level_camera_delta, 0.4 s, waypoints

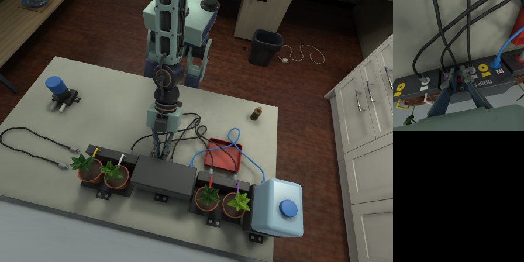R -70 645 228, -10 86 -51, 98 0 -20, 12. Base. Camera 703, 7 89 45, 100 -8 0

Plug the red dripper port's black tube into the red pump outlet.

R501498501500500499488 B501500500
